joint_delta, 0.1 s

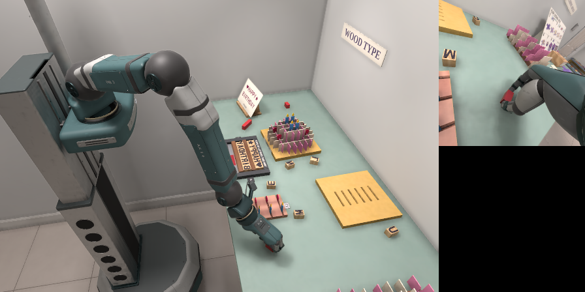R joints 40 67 95 -22 15, 536 -368 22, 16 7 -99, 62 -79 4, 13, tips 15 27 124, 15 67 125, 6 43 70. Torso joints 817. Base. Camera 358 -792 824, 7 75 -66, 99 -14 -5

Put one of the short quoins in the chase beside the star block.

R500491507501500487t502517495i503483495m500500497 B500500500
